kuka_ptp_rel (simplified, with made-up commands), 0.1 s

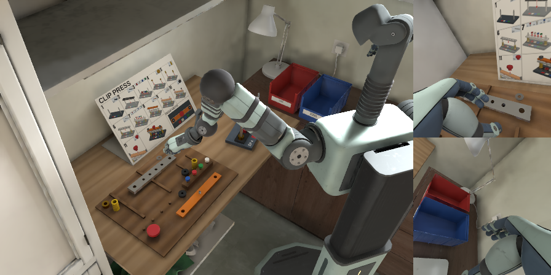R joints 171 67 44 117 79 -12 -45, 427 -348 318, 0 0 -100, 100 0 0, 81, tips 13 -10 103, 18 89 104, 3 90 105, -11 90 102. L joints 164 40 -20 132 44 27 56, 370 494 132, 39 -2 -92, -3 -100 1, 35, tips 13 -15 104, 20 -63 105, 5 -63 105, -9 -34 55. Torso joints 755. Base. Camera -575 668 1091, 69 -21 -69, -30 -95 0

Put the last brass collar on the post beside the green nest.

R: PTP_REL {A1 0.03, A2 -0.08, A3 0.05, A4 0.02, A5 0.02, A6 -0.06, A7 0.08}
L: PTP_REL {A1 -1.12, A2 -1.22, A3 -4.64, A4 -2.80, A5 -5.15, A6 -1.64, A7 -1.13}
L: GRIP(35.4)
